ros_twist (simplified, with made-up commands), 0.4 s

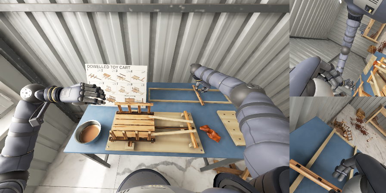R 637 -504 61, 0 0 -100, -15 -99 0, 24, tips 15 27 124, 23 67 126, 6 67 125, -10 40 66, -21 39 60. L 418 148 269, 21 -73 -65, 36 67 -65, 20, tips 15 -29 124, 21 -64 126, 4 -64 125, -12 -65 122, -28 -67 110. Base. Camera 130 -9 586, 68 -8 -73, -11 -99 0

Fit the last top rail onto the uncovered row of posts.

right_twist: {linear: {x: -0.002, y: -0.003, z: -0.086}, angular: {x: 0.00, y: 0.00, z: 0.00}}
right_gripper: {position: 0.024}
right_thumb: {thumb_x: 0.000, thumb_y: 0.000, thumb_z: 0.000}
right_index: {index_x: 0.000, index_y: 0.000, index_z: 0.000}
right_middle: {middle_x: 0.000, middle_y: 0.000, middle_z: 0.000}
right_ring: {ring_x: 0.000, ring_y: 0.000, ring_z: 0.000}
right_little: {little_x: 0.000, little_y: 0.000, little_z: 0.000}
left_twist: {linear: {x: 0.000, y: 0.000, z: 0.000}, angular: {x: 0.00, y: 0.00, z: 0.00}}
left_gripper: {position: 0.020}
left_thumb: {thumb_x: 0.000, thumb_y: 0.000, thumb_z: 0.000}
left_index: {index_x: 0.000, index_y: 0.000, index_z: 0.000}
left_middle: {middle_x: 0.000, middle_y: 0.000, middle_z: 0.000}
left_ring: {ring_x: 0.000, ring_y: 0.000, ring_z: 0.000}
left_little: {little_x: 0.000, little_y: 0.000, little_z: 0.000}
cmd_vel: {linear: {x: 0.000, y: 0.000}, angular: {z: 0.000}}
